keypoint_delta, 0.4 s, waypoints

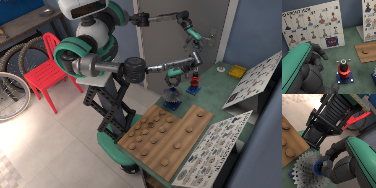R 105 808 786, -2 100 0, -94 -2 34, 15, tips 15 33 124, 23 60 125, 6 65 125, -10 43 56, -22 42 51. L 243 724 977, -19 90 -38, -89 1 46, 40, tips 15 -9 117, 15 -85 118, 6 -43 75, -9 -40 66, -21 -39 60. Base. Camera 995, -8 74 67, 99 10 0

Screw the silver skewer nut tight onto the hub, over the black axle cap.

R500511501487500503515501493t500508498i500498500m500494498r500500500l501499501 L500500500504500498496500502t500499500i500500500m500500500r500500499l500500500
